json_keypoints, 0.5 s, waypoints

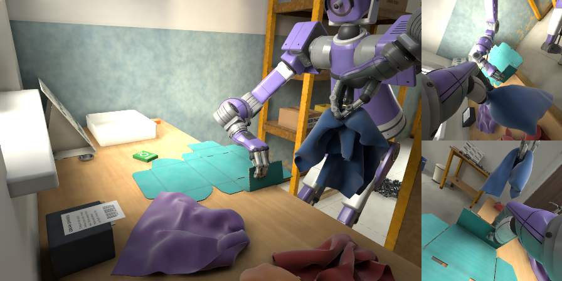R 486 23 791, -2 31 -95, -1 95 31, 0, tips 15 41 123, 18 53 125, 5 53 124, -13 52 120. L 445 235 1010, 32 -2 -95, 7 100 0, 0, tips -2 -47 119, 20 -40 121, 9 -53 128, -13 -49 123. Base. Camera 1036 560 1155, -53 -78 -33, -83 55 2
{"right": {"points": [488.2, -13.8, 905.0, 485.6, 14.0, 787.8, 485.5, 33.0, 794.0], "thumb": [15.1, 40.8, 123.5], "index": [18.5, 52.9, 125.1], "middle": [4.6, 52.7, 124.4], "ring": [-12.7, 52.5, 120.4]}, "left": {"points": [405.7, 238.0, 1123.2, 445.2, 245.1, 1009.7, 443.9, 225.2, 1009.7], "thumb": [-2.1, -47.0, 119.4], "index": [19.8, -39.7, 121.4], "middle": [9.5, -52.7, 128.3], "ring": [-13.4, -48.8, 122.7]}, "base": [0.0, 0.0, 0.000]}

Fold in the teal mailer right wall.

{"right": {"points": [489.0, -12.6, 904.9, 485.9, 15.2, 787.8, 485.5, 34.2, 794.0], "thumb": [19.3, 67.6, 109.9], "index": [19.3, 34.9, 117.3], "middle": [4.3, 46.5, 121.7], "ring": [-11.8, 50.2, 119.7]}, "left": {"points": [503.7, 206.3, 1094.8, 548.9, 210.7, 983.3, 546.6, 190.9, 983.3], "thumb": [17.4, -70.8, 109.1], "index": [18.4, -30.1, 115.6], "middle": [4.8, -37.3, 119.8], "ring": [-12.8, -46.7, 121.9]}}
